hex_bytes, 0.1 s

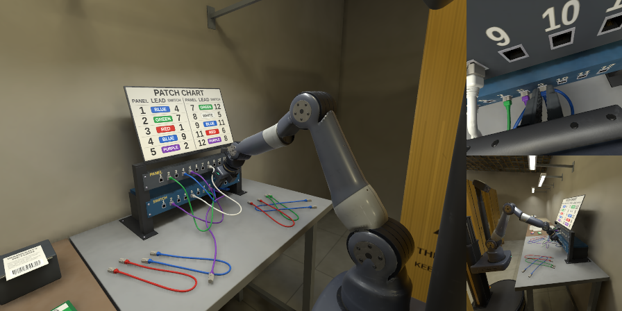R -80 354 971, -46 77 44, 68 -1 73, 10. Base. Camera 1298, -1 22 97, 100 3 0

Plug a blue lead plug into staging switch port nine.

8008008007FD7F57F2C4F800800800
